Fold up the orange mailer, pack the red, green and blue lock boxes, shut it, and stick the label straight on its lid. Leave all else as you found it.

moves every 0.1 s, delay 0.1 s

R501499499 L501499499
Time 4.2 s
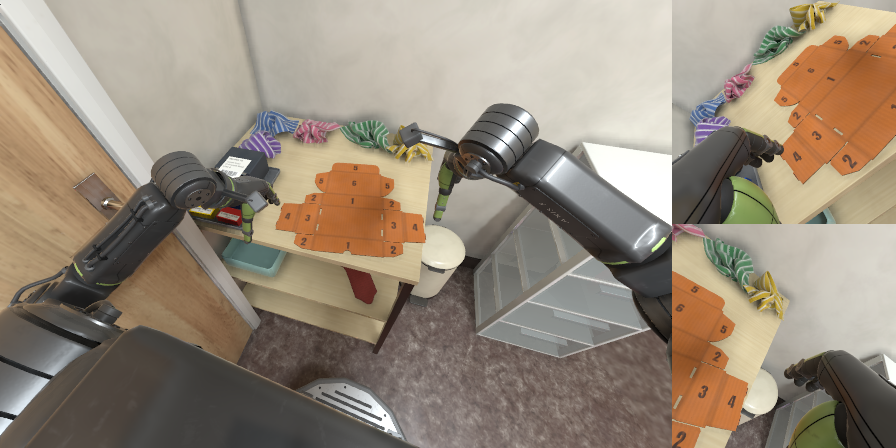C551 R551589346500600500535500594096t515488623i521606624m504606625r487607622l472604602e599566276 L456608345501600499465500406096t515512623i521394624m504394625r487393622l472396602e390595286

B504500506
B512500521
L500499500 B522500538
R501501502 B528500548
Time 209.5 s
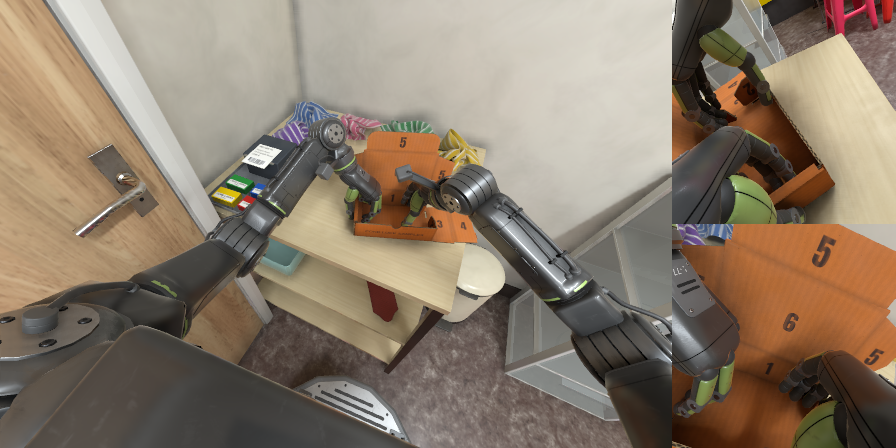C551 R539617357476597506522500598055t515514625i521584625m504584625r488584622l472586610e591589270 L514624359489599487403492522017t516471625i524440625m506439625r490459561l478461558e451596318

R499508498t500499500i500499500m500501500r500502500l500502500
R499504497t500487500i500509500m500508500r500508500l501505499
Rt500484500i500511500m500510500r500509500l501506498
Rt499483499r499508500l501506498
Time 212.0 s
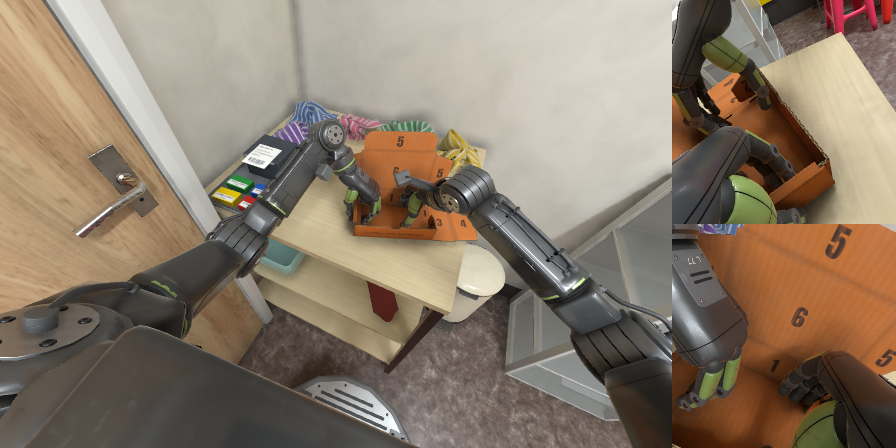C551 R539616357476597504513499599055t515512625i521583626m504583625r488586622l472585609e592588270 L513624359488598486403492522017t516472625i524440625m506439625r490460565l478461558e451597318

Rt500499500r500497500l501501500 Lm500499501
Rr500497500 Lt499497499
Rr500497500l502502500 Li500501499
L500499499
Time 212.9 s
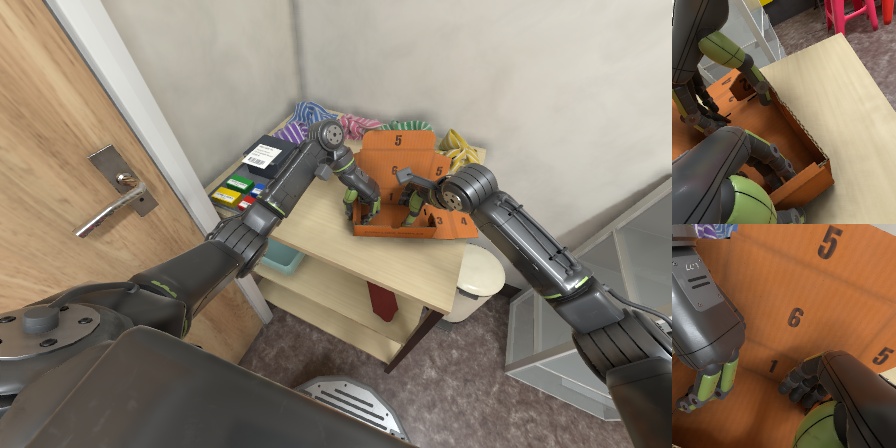C551 R539616357476597503513500599056t515511625i521583625m504583625r487584622l471584610e592588270 L513624359489598486403492522018t515472625i524439625m506439625r490460565l478461558e451597318

R502495498
R503489498500500501500l504504499
R503481499500500502500
R505477498501500505500r500497499
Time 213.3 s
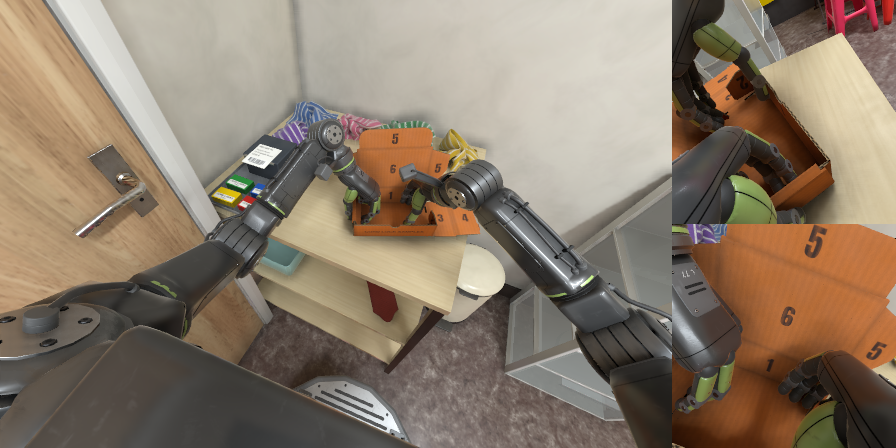C551 R540612357474597503514500599056t515511625i521583625m504583625r487582622l472586609e593586270 L513624359489598486403492522018t515472625i524439625m506440625r490460565l478461558e451597318

R511479496502500507500l503503499
R516484494501500509500r500501500l501499500
R519487492501500510500r500503501l500498500 Lt500497499
R522490491501500510500t500489500i500511500m500511500r500512501l498506499
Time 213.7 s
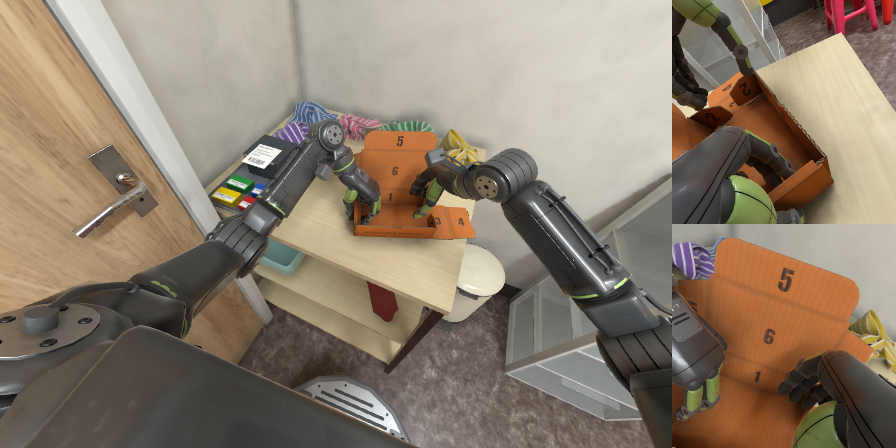C551 R546604355462592505514500599057t515511625i521583625m504583625r487582622l474587609e598586265 L513624359489598486403492522018t515472625i524439625m506438625r490460565l478461558e451597318

R522494491501500510500t500477499i500519500m500523500r500524500l498515495
R522497492502500510500t500479498i500518499m500521500 Lt500495499i500502499m500501499
R523500492502500510500r500513499l499509495 Lt500492498i499503499m500502499r500500498l500500499
R524502492501500510500i500505499l500505497 Lt501491498i499503499m500503499r500500497l501500498
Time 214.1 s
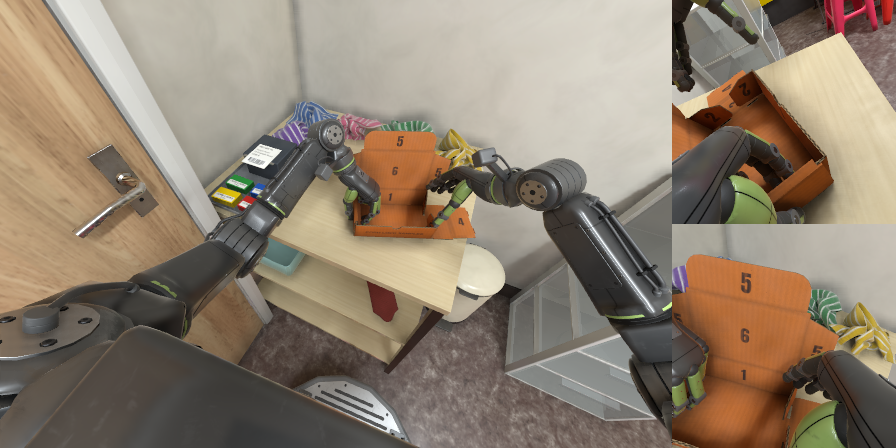C551 R554602352450586507514499599096t515490624i521602625m504605626r487605622l472601604e603587259 L513624359489598486403492522017t515471625i524439625m506439625r490460564l478461558e451597318

R526503492501500510500 Lt501491498i499504499l501499497
R526504493501500509500 Lt500492498i500505499m500502499r500500497
R526505494501500509500 Lt499494499r500500497l500500498
R523505495501500510500 Lt499497499i500502499m500499500l500500498
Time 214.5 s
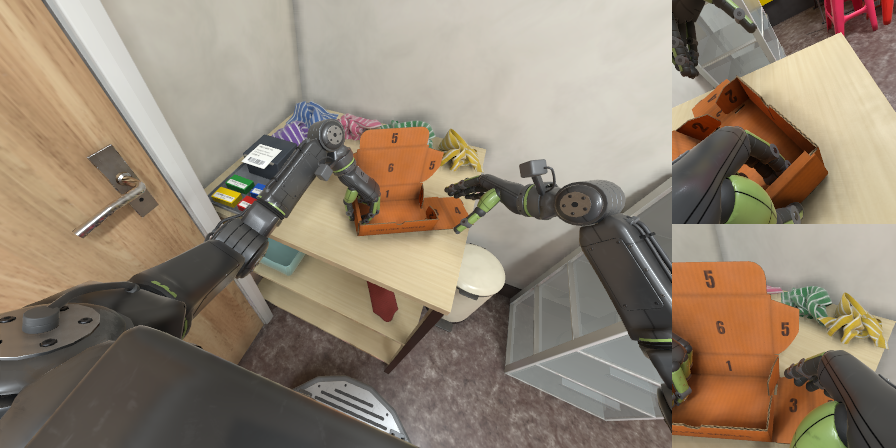C551 R567604349437577509513500599096t515488623i521606624m504606625r487607622l473602603e608590248 L513624359489598486403492522012t516468624i524440625m506442624r490459561l479460555e451597318

R518506497502500510500 Lt499498500r500499498l500499498
R514507499502500509500t500494497i500509495m500508495r500507496l500507496 Lt499499500i500501500m500498501r499499499l500499500
R509508502503500509500t500486493i500520487m500518488r500518488l499517487 Li500501500r499500501l500500501
R504510504504500509500t501479487i500519487m500521485r500521485l497519484 Lr500500502l500501502
